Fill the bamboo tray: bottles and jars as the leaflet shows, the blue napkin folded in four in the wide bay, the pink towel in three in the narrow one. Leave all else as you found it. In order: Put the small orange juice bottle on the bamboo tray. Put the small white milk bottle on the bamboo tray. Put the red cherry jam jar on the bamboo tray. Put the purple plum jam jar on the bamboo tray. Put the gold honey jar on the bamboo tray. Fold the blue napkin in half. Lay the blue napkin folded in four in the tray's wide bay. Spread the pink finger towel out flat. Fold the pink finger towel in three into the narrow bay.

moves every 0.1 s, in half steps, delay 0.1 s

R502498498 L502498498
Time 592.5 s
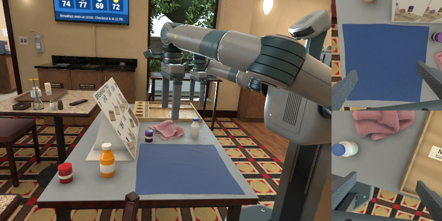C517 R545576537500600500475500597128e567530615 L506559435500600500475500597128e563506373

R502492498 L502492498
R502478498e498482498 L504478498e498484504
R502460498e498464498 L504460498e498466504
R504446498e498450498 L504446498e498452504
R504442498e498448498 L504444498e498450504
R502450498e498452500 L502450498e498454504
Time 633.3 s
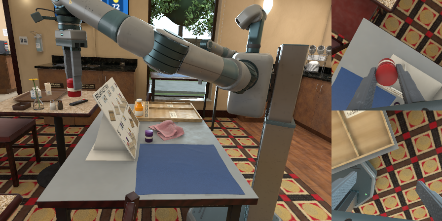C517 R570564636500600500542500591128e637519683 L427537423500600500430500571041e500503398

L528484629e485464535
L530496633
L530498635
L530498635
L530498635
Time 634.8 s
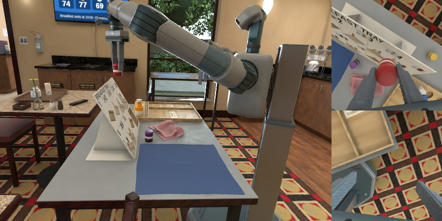C517 R570564636500600500542500591128e637519683 L445532510500600500430500571041e485484437

L527552620e477506591
L525554618e479508595
L527556618e483510597
L527556618
L525556618
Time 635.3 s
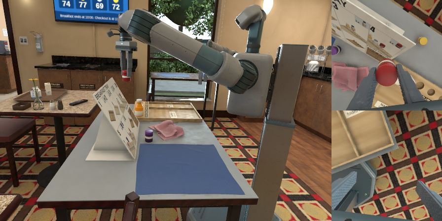C517 R570564636500600500542500591128e637519683 L450544537500600500430501571041e480485457

L525556618
L525556616
L525556616
L525556616
L527556618
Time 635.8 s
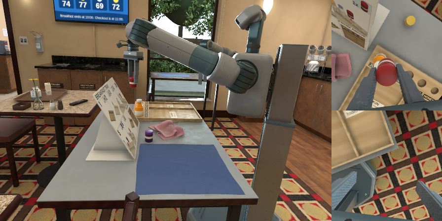C517 R570564636500600500542500591128e637519683 L455556563501600500430501571041e478491480

L527556618
L524560612
L522568602
L518576578
L510580547e510548555
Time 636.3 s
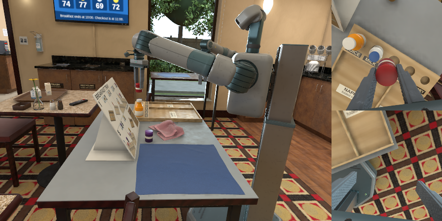C517 R570564636500600500542500591128e637519683 L461570588501600500430501571041e481500505

R500498496 L504580520
L502580504
L502572500
L500558498
L502538498
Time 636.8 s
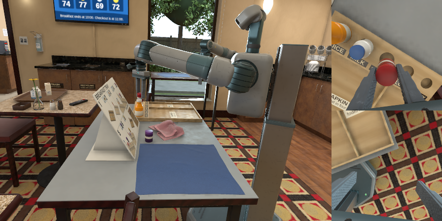C517 R570564636500600500542500591128e637519683 L462587595500600500430500571041e481510512

hold
L502504496
hold
hold
hold
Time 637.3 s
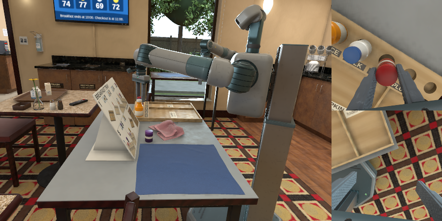C517 R570564636500600500542500591128e637519683 L462593595500600500430500571041e481513512

hold
hold
L500498494
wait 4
L502504498
L500514496
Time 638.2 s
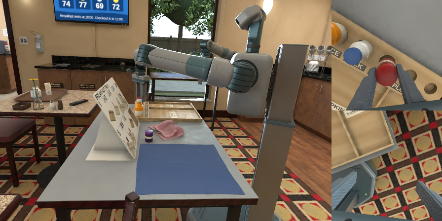C517 R570564636500600500542500591128e637519683 L462593594500600500430500571041e480513511

L500524496
L498528496
L500530496e501516508
L500528498
L502526498
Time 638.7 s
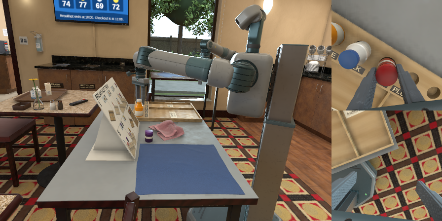C517 R570564636500600500542500591128e637519683 L461597594500600500430500571041e480516512

L500520498
L500512496
hold
hold
hold
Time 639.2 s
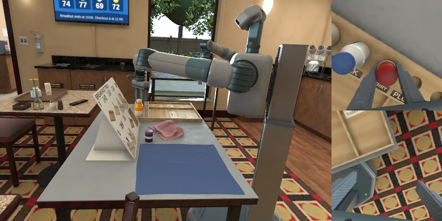C517 R570564636500600500542500591128e637519683 L461602594500600500430500571041e480518512

R493500489 L502498498500500500511
R482504479500502500500 L502496498
R461508457500506500500 L502486498
R441514437500508500500 L500470496
R424518420500510500500 L500438496
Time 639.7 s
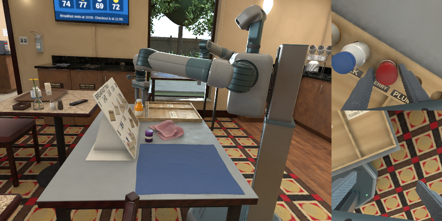C517 R568565635500600500543500590128e632518684 L462602594500600500430500571052e480518512

R414522411500510500500e357488485 L500410494
R409522407500510500500e349486475 L497386490
R409522405500512502500e354490467 L494376479500500500510
R407522405500512502500e355494457 L479384454
R407524405500512502500 L465400427500500500509
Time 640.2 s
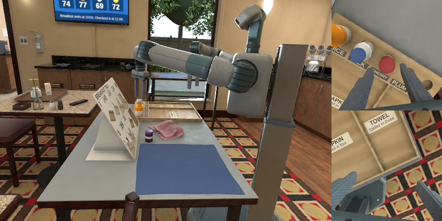C517 R551569618501600500550499587128e601515680 L461586593500600500430500571057e481508510

R407524405500512502500 L453414406e486454423
R407524405500512502500 L450424396500500500509e484460417
R407524405500510502500 L450428392e486466417
R409522407500510502500 L450428392498500500509e490472419
R409522407500512502500 L448428394e496472423
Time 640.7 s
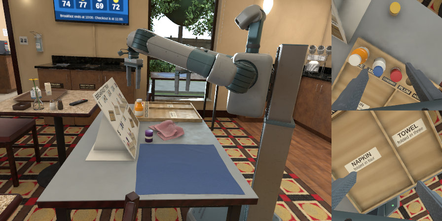C517 R531575598501600500557499582128e572515667 L452566577500600501430499571080e478497493

R409522407500512502500 L448430394500500500509e497472428
R407524407500512502500 L450430394500500500500
R407524407500512502500 L450430392500500500509
R407524407500512502500 L450430394
R411522409500510502500 L448430394498500500509
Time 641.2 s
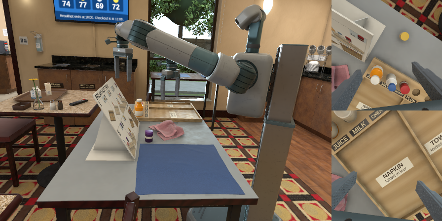C517 R510580578501600501564499577128e549518649 L441551554500600501430499571107e477491475

R414522413500510502500 L448440392e506484450
R424518424500510504500 L446450390498500500509e506488452
R442514441 L448466392e506496450
R461508461498504504500 L451480400500500502503e501504456
R479504482498502502500 L464490421
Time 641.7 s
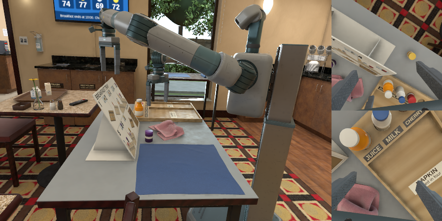C517 R490586558501600501571499571128e535520629 L427538528500600501430500572125e479487462

R492500495 L476492448
L490494475
L497496490498500500500
hold
hold
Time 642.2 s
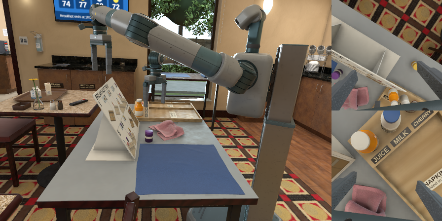C517 R487587555500600500571500570128e533521627 L422537517500600501430499572128e479488456

hold
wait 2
R504498500 L506496502
R506496502 L506496504
hold
L506498504
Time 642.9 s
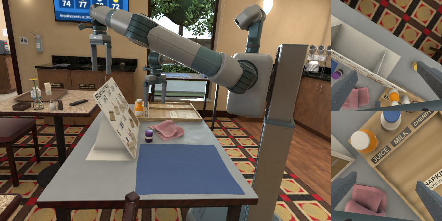C517 R487587555500600500571500570128e533521627 L422537517500600500430500572128e479488456

hold
hold
hold
B500500502
B500500511
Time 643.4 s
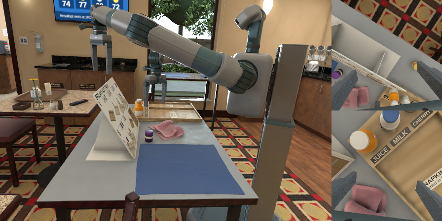C517 R488586555500600500571500570128e534521627 L422537517500600500430500572128e479488456

B500500525
B500501540
B500501552
B500501562
B500501570
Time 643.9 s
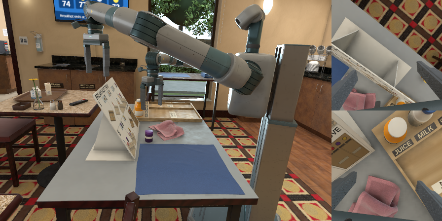C517 R483586538500600500562500579128e522521617 L423537492500600500421500562128e486488441

B501502574
B501501575
B500501573
B500501567
B500501558
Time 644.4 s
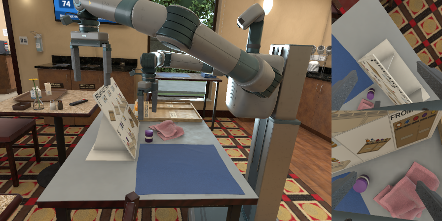C517 R481586504500600500541500591128e498521587 L434537444500600500409500541128e510488408

B500501547
B500501533
B500501518
hold
hold
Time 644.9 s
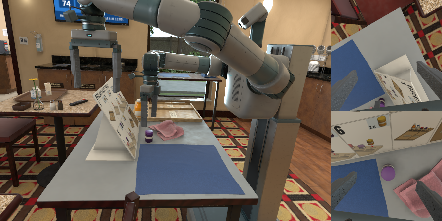C517 R485586482500600500526500597128e488521568 L447537417500600500404500527128e527488393

hold
R504498500
hold
hold
R502498502
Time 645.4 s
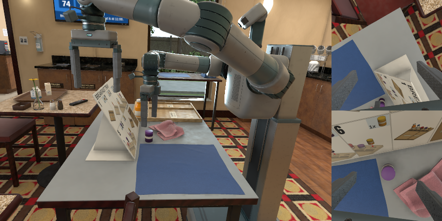C517 R485586483500600500526500596128e488521568 L447537417500600500404500527128e527488393

hold
hold
hold
R502508502500500500485
R502522504500500500460
R504548506500502500460
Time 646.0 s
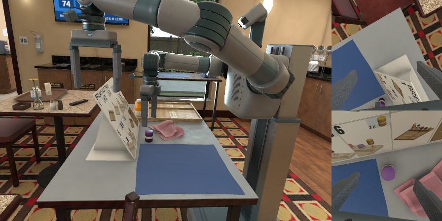C517 R485587483500600500526500596117e488521568 L447537417500600500404500527128e527488393

R503566508500502500474
R504574506
R502568506
R502554504
R502538502
